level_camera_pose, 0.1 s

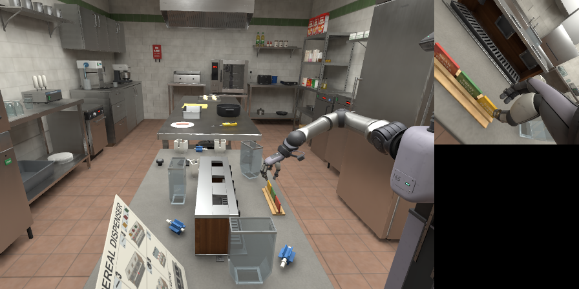R 246 483 961, 0 100 0, -100 0 -5, 22, tips 13 22 105, 20 56 106, 5 57 106, -9 34 55. Base. Camera 563, 1 33 94, 100 -2 0
R561621490500600500400500495022t500500500i500500500m500500500r500500500 B500500500

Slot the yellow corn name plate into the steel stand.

R561623490500600500400500496022i500500499
